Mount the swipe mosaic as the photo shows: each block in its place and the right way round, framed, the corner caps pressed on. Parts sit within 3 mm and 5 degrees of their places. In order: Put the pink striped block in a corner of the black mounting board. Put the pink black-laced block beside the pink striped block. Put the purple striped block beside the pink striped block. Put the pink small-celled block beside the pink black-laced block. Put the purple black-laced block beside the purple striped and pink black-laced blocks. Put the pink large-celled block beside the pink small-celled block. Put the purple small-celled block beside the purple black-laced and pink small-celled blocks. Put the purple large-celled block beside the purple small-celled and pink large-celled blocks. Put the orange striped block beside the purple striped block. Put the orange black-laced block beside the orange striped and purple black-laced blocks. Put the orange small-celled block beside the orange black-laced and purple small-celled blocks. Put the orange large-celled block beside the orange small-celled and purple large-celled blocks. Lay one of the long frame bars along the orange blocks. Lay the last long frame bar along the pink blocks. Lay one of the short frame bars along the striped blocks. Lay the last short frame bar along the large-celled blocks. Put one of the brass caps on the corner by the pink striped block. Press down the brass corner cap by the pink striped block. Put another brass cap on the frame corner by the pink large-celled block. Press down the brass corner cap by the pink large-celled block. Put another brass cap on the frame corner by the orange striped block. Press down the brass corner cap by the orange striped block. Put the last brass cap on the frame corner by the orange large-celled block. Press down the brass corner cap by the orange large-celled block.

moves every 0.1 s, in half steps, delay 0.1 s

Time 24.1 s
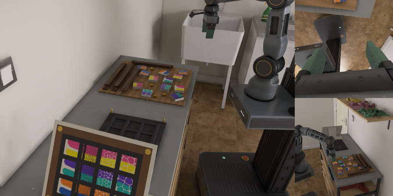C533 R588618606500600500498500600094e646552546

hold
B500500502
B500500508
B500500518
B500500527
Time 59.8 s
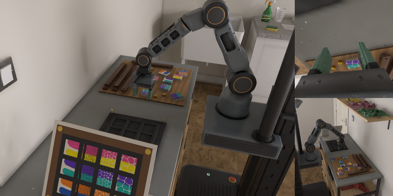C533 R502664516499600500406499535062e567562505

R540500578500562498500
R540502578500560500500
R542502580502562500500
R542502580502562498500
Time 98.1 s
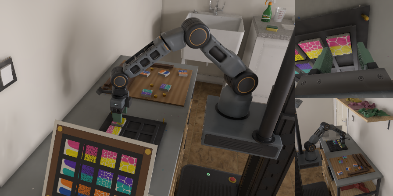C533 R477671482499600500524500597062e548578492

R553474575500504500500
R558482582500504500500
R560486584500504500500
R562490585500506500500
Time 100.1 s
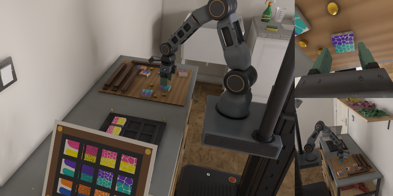C533 R531671560499600500537500593062e578560523

hold
R500504500
R498520500
R498536500
R500536500
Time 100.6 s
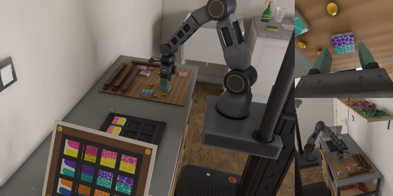C533 R531672560499600500537500593062e577561524

R500526500500500500460
R500516500500500500460
R500508500500500500460
hold
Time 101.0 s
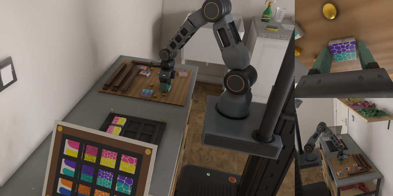C533 R531679560499600500537500593062e574564526

R500500500500500500460
R500500500500500500490
R500500500500500500490
R500500500500500500490
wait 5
R500480500
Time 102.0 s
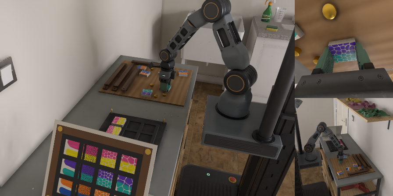C533 R531679560499600500537500593051e573564526

R499458496
R491454477
R480464453
R467474429500498500500
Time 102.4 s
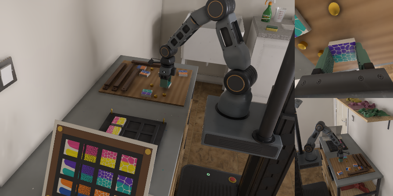C533 R531672558499600500537500593051e577561523

R461480414500496500500
R459484408498496500500
R458488406498496500500
R458492406498496500500
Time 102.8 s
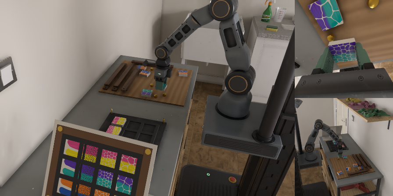C533 R523667541499600501535500594051e577558514

R458494404500496500500
R458496404500496500500
R458498406498496502500
R458500406498496502500
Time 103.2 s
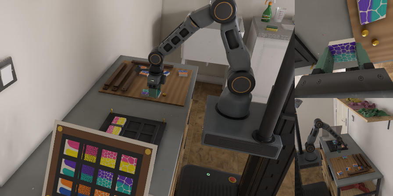C533 R514666520500600501532499595051e575558507

R458502406498496500500
R456504404500496500500
R456504406500496500500
R458506404498496500500
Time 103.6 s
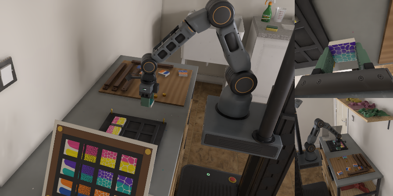C533 R505666499499600501529500596051e569561500

R458508404498496502500
R456512406498496502500
R457514408500496500500
R461516412500496500500
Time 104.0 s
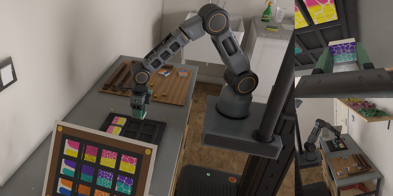C533 R496667478499600500526500597051e562566491

R466518423
R473518442
R481516461
R490510481
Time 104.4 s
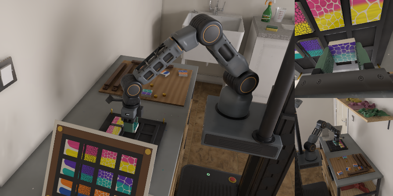C533 R489671461500600500525500597051e555573483

hold
hold
hold
R500514500
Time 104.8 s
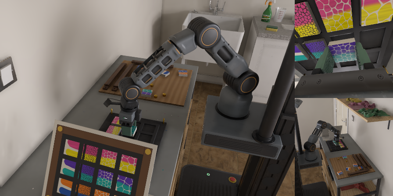C533 R487672459499600500524500597051e554575482

R500526500
R500526500
R500518502500500500510
R500510502500500500507
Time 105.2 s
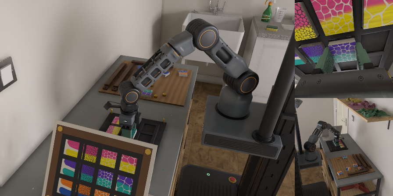C533 R487676459499600500525500597051e552576481

R500504500
hold
R500500500
hold
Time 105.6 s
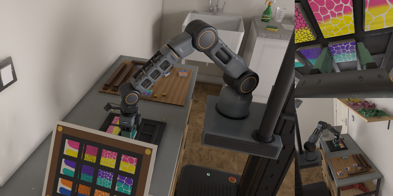C533 R487678459499600500525500597058e551577481

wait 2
R500484500
R501468504500500500504
R505462525
R510464548
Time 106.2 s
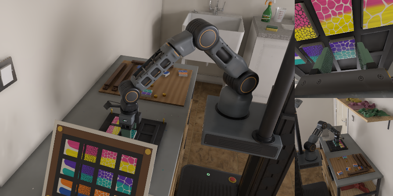C533 R487675459499600500525500597058e553575482

R517468573500498500500
R521474589
R521482600500498500500
R521488602500498500500
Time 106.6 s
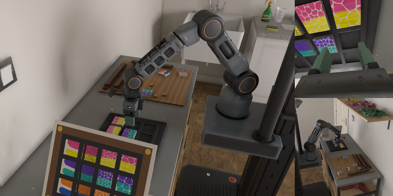C533 R491668474499600500524500597062e558569489

R523492600500498500500
R523494600500498498500
R523498602
R523500602502498500500
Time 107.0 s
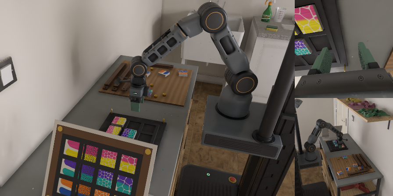C533 R495666496499600499522501598062e563564499

R521502600502496500500
R521504600
R521506602
R523508602500498500500
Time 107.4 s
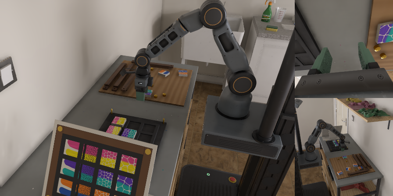C533 R500666518499600500520500598062e565563507

R520512593
R517516583
R514518564
R508514543
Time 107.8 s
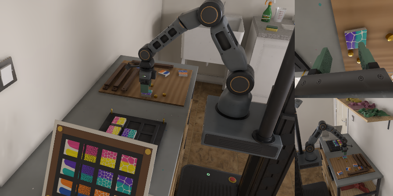C533 R505669539499600499519501598062e566565516

R503508521
R501504506
hold
hold
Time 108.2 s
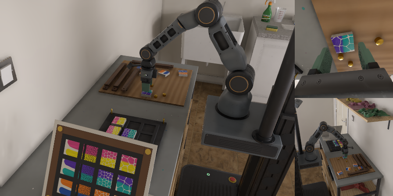C533 R506671545499600500519500598062e565566519

hold
hold
hold
R500500498
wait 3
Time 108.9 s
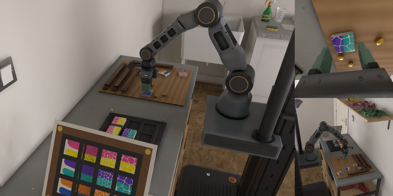C533 R506671544499600500519500598062e565566518

R500520500
R500538500500498500500
R500538500
R500526500500500500460
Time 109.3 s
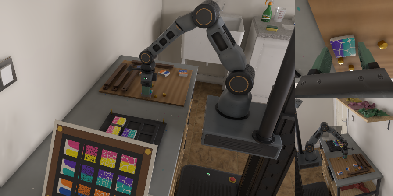C533 R506676544500600500518500598062e563567519

R500514500500500500460
R500508500500500500460
R500502500500500500460
R500502500500500500460
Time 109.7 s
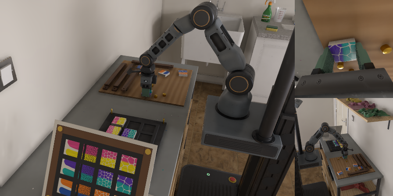C533 R506679544499600500519500598051e561569520

R500502500500500500490
R500502500500500500490
R500502500500500500490
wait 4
R500480500
R501460496500502500500
R495456475500510500500
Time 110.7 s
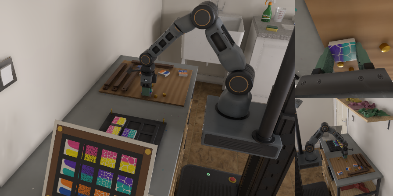C533 R506676544499600500519500598051e562569520

R490468454500518500500
R489480448500526500500
R490488452500534500500
R490494454500536500500
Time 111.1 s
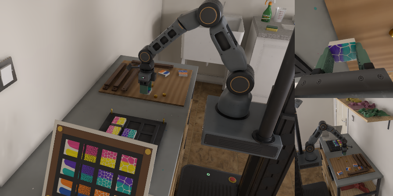C533 R504670535499600500534500594051e565565515

R490496452500536500500
R490496452500536500500
R490496452498536500500
R488496452498536500500
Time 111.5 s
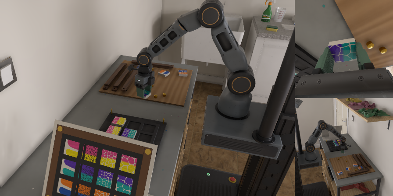C533 R502669524499600501558500581051e565564510

R488498452500536500500
R490498452500536500500
R490498454500536500500
R490500452500536502500
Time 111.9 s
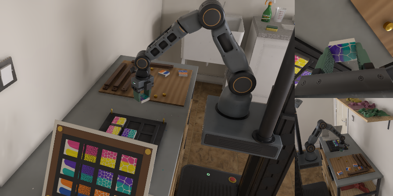C533 R499668514500600500578500562051e564564506

R490502452500536500500
R490500452500536500500
R488500452500538500500
R490500452498538502500
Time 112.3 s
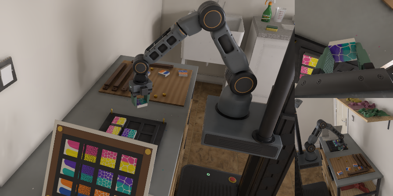C533 R497668503499600501592500539051e563564502

R490502452498536500500
R490504452500536500500
R490504452500536500500
R490504452500536500500
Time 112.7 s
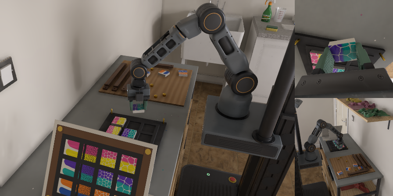C533 R495669493499600500599501512051e561566498

R490504452500536500500
R488508450500536500500
R489510448500534500500
R490512454500524502500
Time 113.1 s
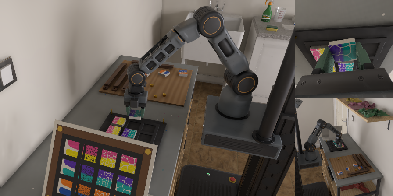C533 R493670482500600500599500484051e559568493

R493512463498512502500
R495508477
hold
R500500500500500500500
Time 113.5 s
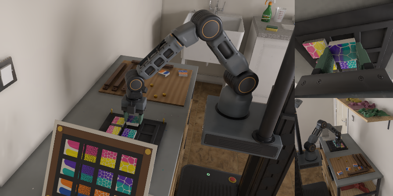C533 R491672475499600500597501476051e557570489

hold
hold
R500514500
R500526500
R500526500
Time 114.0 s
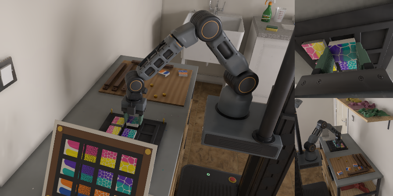C533 R491674475499600500597501476051e556570489

R500520500500500500510
R500510500500500500507
hold
hold
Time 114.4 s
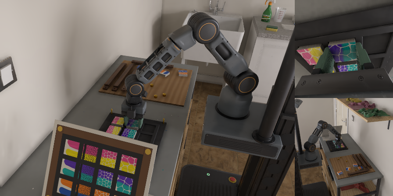C533 R491678475499600500597501476054e554572489

hold
R500500500
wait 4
R500484500
R501470504500500500504
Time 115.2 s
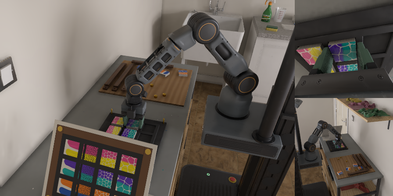C533 R491678475499600500597501476058e554572489

R509462525500498500500
R516464550500494500500
R523468574500486500500
R529474588500480498500
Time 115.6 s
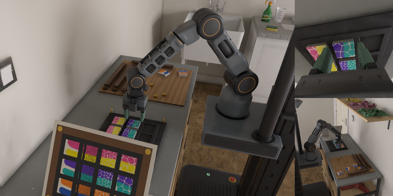C533 R493671481499600500598501478062e559568492

R532480597500474498500
R532486599500470500500
R532490599502470500500
R531492601502470500500
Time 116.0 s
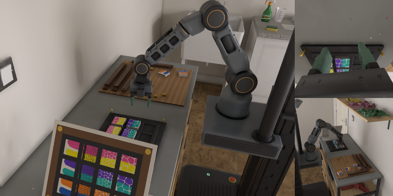C533 R499666501499600499600501497062e565563500

R531492601500470500500
R531494601500468500500
R533496601502468498500
R531498601502470500500
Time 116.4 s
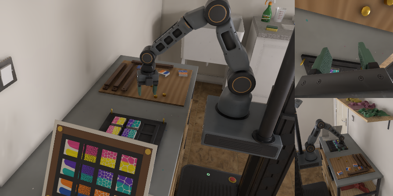C533 R506664523499600499598501520062e570561508

R532498599502470500500
R532500599502470500500
R531502601502468500500
R531502603500468498500
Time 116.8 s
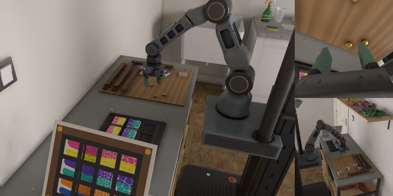C533 R513664544499600500591501542062e573561516

R531504601500470498500
R531506601502470500500
R531506603502468500500
R531506601500468500500
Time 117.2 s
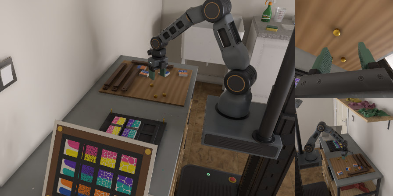C533 R520665567499600500579501561062e573563526

R532510599500470500500
R530514599502472500500
R528516592502476498500
R526516582502484498500
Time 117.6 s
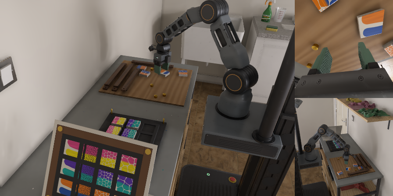C533 R527667588499600500563501578062e574569537

R520516563502492500500
R513516542500496500500
R505510521
hold
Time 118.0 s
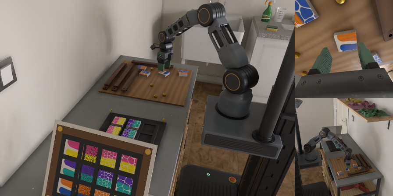C533 R531670603500600500556500583062e574575545

hold
hold
R500520500
R500538500
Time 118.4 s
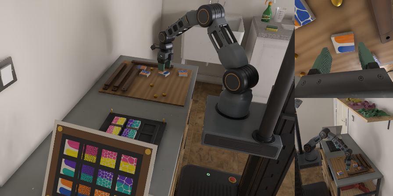C533 R532671603500600500556500583062e573575546

R500538498
R500526498500500500460
R500514500502500500460
R500508500502500500460
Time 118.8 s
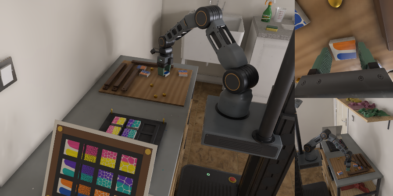C533 R532678603500600500556500583062e572578548

R500504500
R500502500500500500460
R500500500498500500490
R500500500500500500490
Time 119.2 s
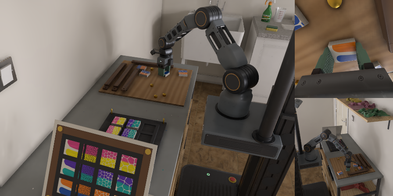C533 R532679603500600501556499583051e572578548

R500500500500500500490
hold
hold
hold
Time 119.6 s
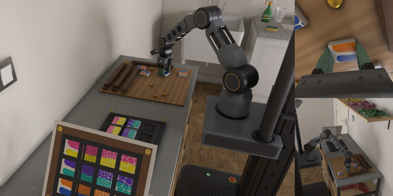C533 R532679603500600501556500583051e572578548

hold
R500480500
R499460496
R494456471
R489468444
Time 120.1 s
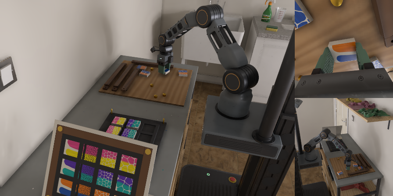C533 R531673602500600501556500583051e573576547

R482476419500498500500
R480482403500496500500
R479486396500494500500
R479488394498494500500
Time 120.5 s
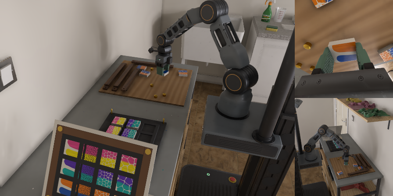C533 R528669584500600501555499584051e574568536

R477490394498494500500
R477492394498492500500
R479494396500492502500
R479496396500494502500
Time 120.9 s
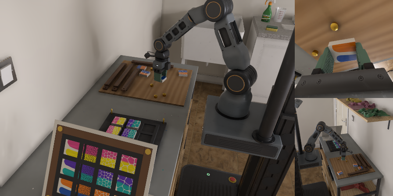C533 R523667561500600501550499587051e575562524

R477496396498494500500
R477498394498494500500
R477498394498492500500
R477498394498492500500
